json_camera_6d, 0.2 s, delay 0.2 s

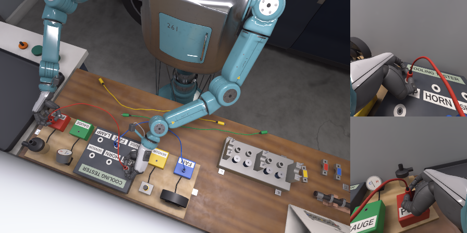R -508 29 917, 42 83 36, -80 53 -29, 3, tips 18 34 106, 19 58 108, 6 45 62. L -197 206 854, -76 42 50, -22 -88 41, 3, tips 19 -33 107, 19 -58 108, 6 -45 63. Base. Camera 927, 4 -40 -92
{"right": {"position": [-0.508, 0.029, 0.917], "rotation": [0.435, 0.167, -0.885, -0.798, 0.526, -0.294], "gripper": 0.003, "thumb": [0.018, 0.034, 0.106], "index": [0.019, 0.058, 0.108], "middle": [0.006, 0.045, 0.062]}, "left": {"position": [-0.197, 0.206, 0.854], "rotation": [-0.614, -0.202, -0.763, -0.221, -0.884, 0.412], "gripper": 0.003, "thumb": [0.019, -0.033, 0.107], "index": [0.019, -0.058, 0.108], "middle": [0.006, -0.045, 0.063]}, "base": [0.000, 0.000, 0.000]}

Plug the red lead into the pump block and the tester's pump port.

{"right": {"position": [-0.508, 0.031, 0.924], "rotation": [0.436, 0.166, -0.884, -0.798, 0.526, -0.294], "gripper": 0.000, "thumb": [0.019, 0.045, 0.101], "index": [0.021, 0.046, 0.101], "middle": [0.006, 0.046, 0.062]}, "left": {"position": [-0.197, 0.208, 0.859], "rotation": [-0.612, -0.204, -0.764, -0.219, -0.885, 0.412], "gripper": 0.000, "thumb": [0.019, -0.045, 0.101], "index": [0.020, -0.047, 0.102], "middle": [0.006, -0.044, 0.063]}, "base": [0.000, 0.000, 0.000]}
